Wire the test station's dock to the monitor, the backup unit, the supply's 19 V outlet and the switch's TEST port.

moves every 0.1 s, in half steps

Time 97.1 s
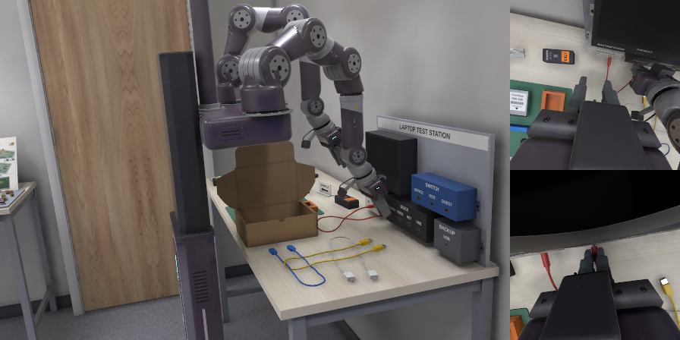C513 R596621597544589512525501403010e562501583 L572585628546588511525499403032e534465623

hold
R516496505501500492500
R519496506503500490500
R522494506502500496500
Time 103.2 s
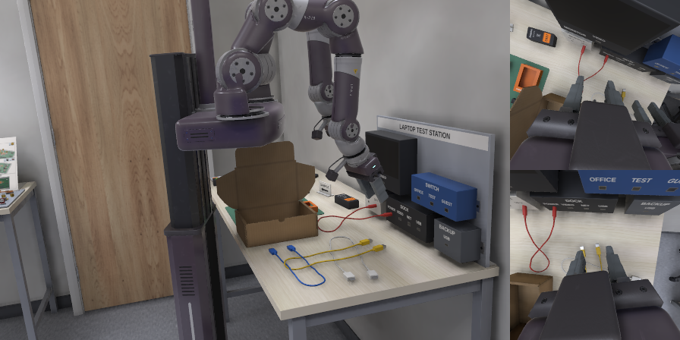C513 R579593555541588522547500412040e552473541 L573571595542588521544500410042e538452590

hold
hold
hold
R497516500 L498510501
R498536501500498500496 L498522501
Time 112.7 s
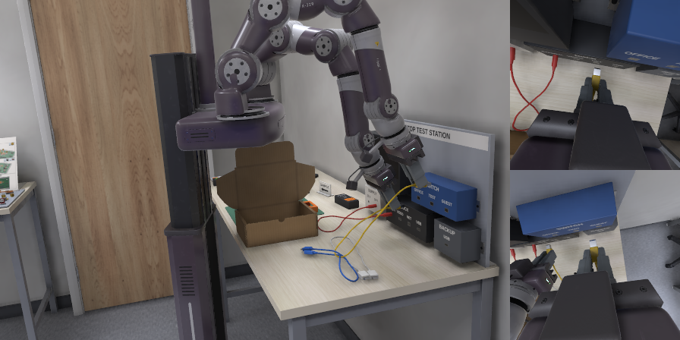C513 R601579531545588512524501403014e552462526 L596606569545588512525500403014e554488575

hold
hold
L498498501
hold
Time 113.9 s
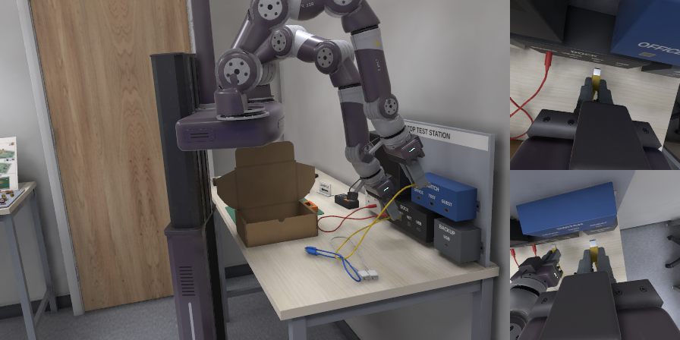C513 R601579531545588512524500403014e552462526 L597615568546588512526499403014e555497575

L508536501
L511524504
L512512506
L514504505
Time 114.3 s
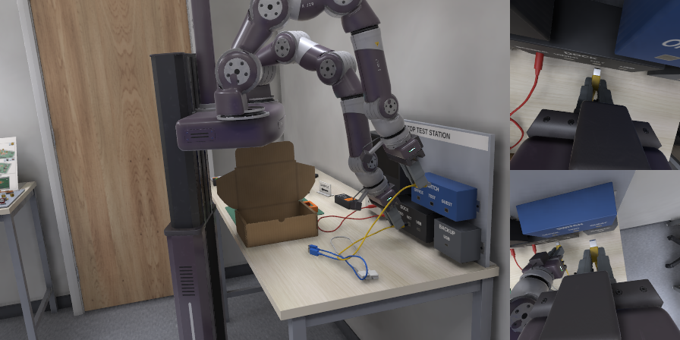C513 R601579531545588512524501403014e552462526 L599621569546588511526499403014e556504576

L511500504499500498500
L510498503
L510498503
L516498505
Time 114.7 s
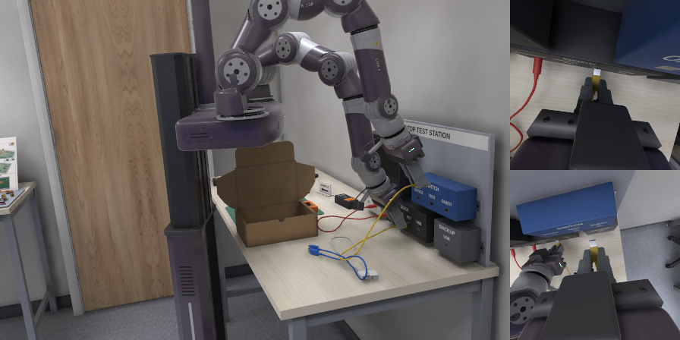C513 R600579531545588512524500403014e552462526 L601621569546588511525499403014e557504577

L520498507
L522498506
hold
hold
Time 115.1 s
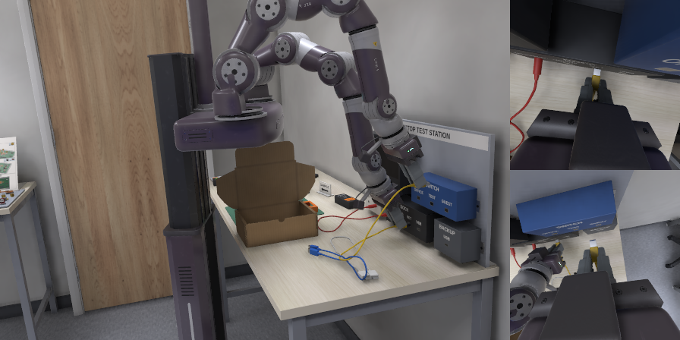C513 R600579531546588512524501403014e552463526 L601621570545589510525499403014e558504577

hold
L515498504
L507498502
L500498500
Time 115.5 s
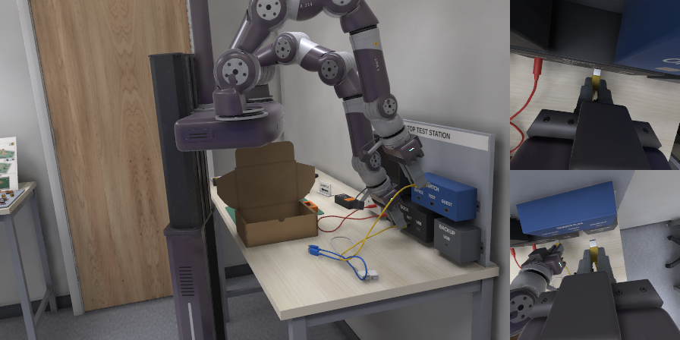C513 R600579531545588512524501403014e552463526 L601621569546588511525499403014e558504577

L494498499
L493498500
L494498505500500500500
L499496506
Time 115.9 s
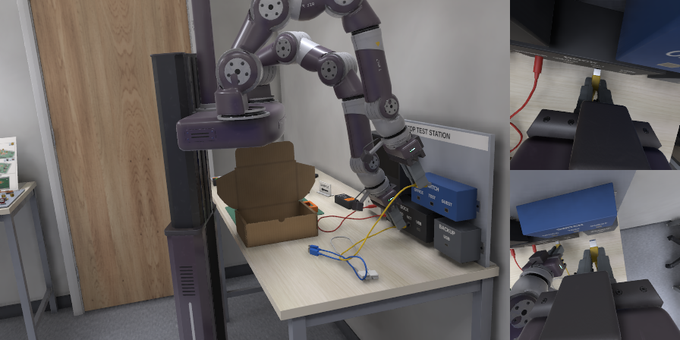C513 R601579531545588512524500403014e552462526 L600621570547588511526499403014e557504576

L504498505
L508498504
L510498503
L511496504
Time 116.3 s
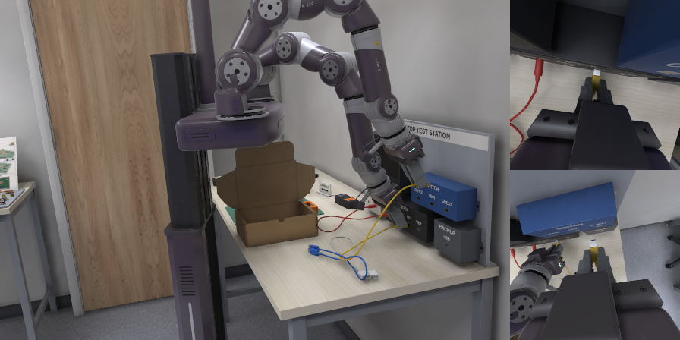C513 R601579531545588512524500403014e552462526 L602621570546588511526499403014e558504577

L514496505
hold
hold
hold
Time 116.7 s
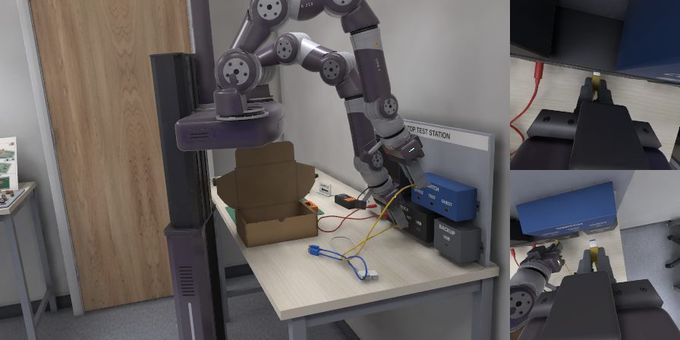C513 R600579531545588512524501403014e552462526 L602621571545588511526499403014e558504578

L512498503501500492500
L516500505502500486500
L516498505501500494500
L518496504498498504500
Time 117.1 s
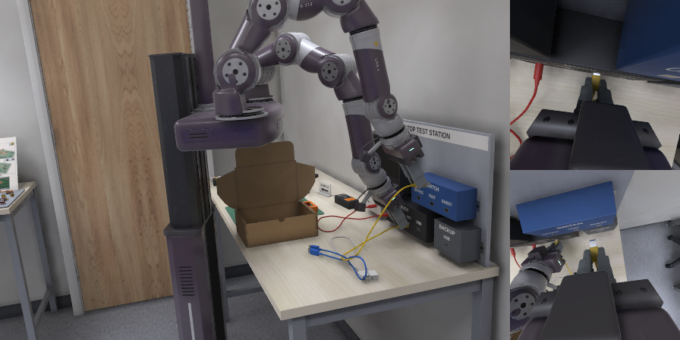C513 R600579531546588512524501403014e552463526 L603621571548587511525499403014e558505578

L519494506496498508500
L519494506496500508500
L519496506500500497500
L518500504504498485500
